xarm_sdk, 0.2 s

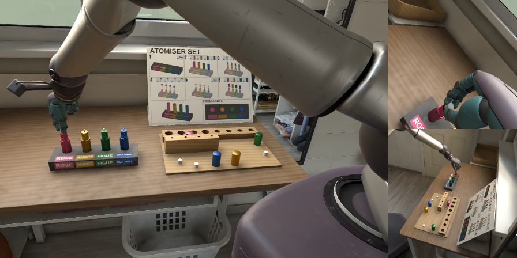R 702 322 109, 7 0 -100, 99 14 7, 3, tips 15 38 124, 24 56 125, 7 57 125, -10 43 56, -22 42 51. Camera -31 339 479, 76 -45 -47, -48 -87 7
arm.set_servo_cartesian([701.9, 321.6, 109.0, 175.7, 0.5, 98.3])
arm.set_gripper_position(30)
arm.move_thumb(15.3, 38.3, 123.8)
arm.move_index(23.8, 56.4, 124.8)
arm.move_middle(6.7, 57.1, 124.7)
arm.move_ring(-9.9, 42.7, 56.3)
arm.move_little(-22.0, 42.0, 51.2)

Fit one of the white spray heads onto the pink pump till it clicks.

arm.set_servo_cartesian([699.1, 320.0, 98.2, 176.5, 0.7, 98.2])
arm.set_gripper_position(0)
arm.move_thumb(17.3, 60.3, 114.8)
arm.move_index(21.9, 46.1, 120.9)
arm.move_middle(5.9, 46.5, 120.1)
arm.move_ring(-9.9, 42.7, 56.1)
arm.move_little(-21.7, 42.1, 51.3)
